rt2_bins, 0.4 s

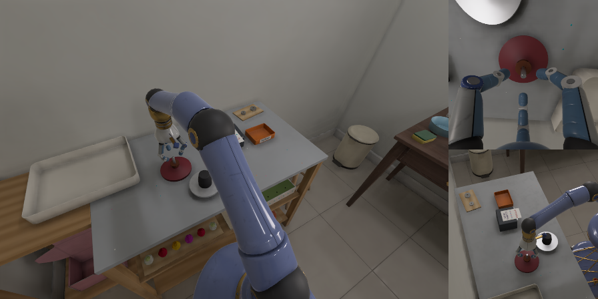R 624 168 109, 1 0 -100, 22 97 1, 52, tips 0 -34 147, 29 17 147, -30 17 147. Base. Camera 18 127 698, 67 -21 -71, -30 -95 0

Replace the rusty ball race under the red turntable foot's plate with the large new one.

0 128 128 123 128 128 128 161 128 128 128 128 128 128 128 128 128 128 128 128
